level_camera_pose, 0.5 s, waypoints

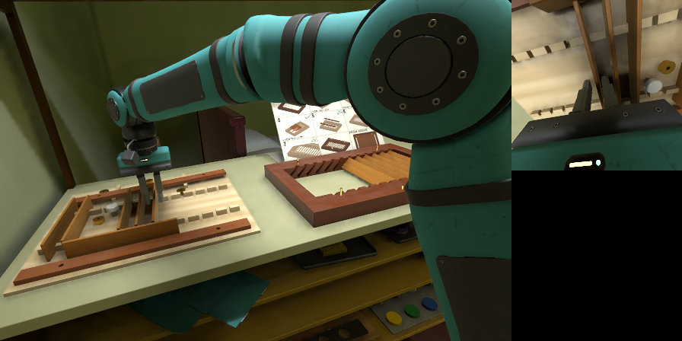R -272 292 596, 0 100 0, -95 0 -31, 20. Base. Camera 346, -2 37 93, 100 7 0
R432573399500600500405500469020 B500500500

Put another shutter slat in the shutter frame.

R432573399500600500405500469000
